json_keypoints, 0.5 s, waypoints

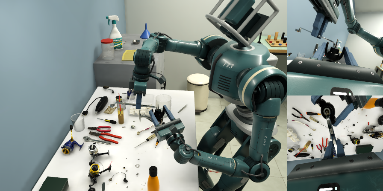R 505 48 1039, 11 -3 -99, 27 96 0, 12. L 425 71 1009, 22 -87 43, -97 -20 9, 56. Base. Camera 691 967 1609, -19 -85 -49, -97 23 -2
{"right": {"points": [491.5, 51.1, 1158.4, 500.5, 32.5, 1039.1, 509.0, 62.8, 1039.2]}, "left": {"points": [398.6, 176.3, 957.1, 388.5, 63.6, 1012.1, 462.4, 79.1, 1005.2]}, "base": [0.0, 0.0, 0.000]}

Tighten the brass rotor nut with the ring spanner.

{"right": {"points": [487.1, 52.6, 1157.6, 500.4, 39.4, 1038.6, 505.3, 58.8, 1038.7]}, "left": {"points": [398.5, 176.0, 957.2, 392.9, 64.3, 1011.9, 457.7, 77.9, 1005.8]}, "base": [0.1, 0.0, 0.000]}
